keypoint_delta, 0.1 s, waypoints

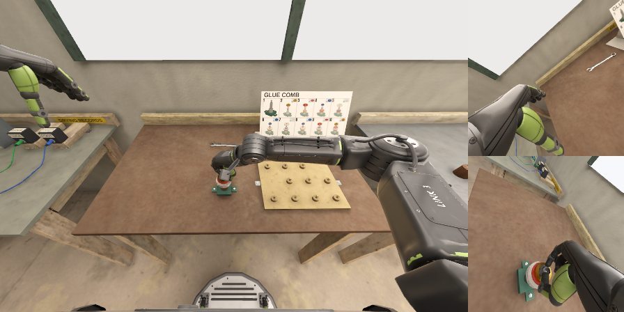R -39 477 355, -1 100 1, -79 -2 61, 5, tips 17 33 106, 18 61 108, 6 45 62, -10 42 56, -22 42 51. L -390 182 330, 0 100 0, 0 0 -100, 96, tips 15 12 123, 21 -106 124, 4 -106 125, -13 -107 122, -28 -104 102. Base. Head 0 46. Camera 562, 0 72 69, 100 0 0

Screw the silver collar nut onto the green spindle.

R499501501489500495515500502t501506498i501493496m500499501r500500500l500500500 L500500500500499500500499500 B500501500 E503499
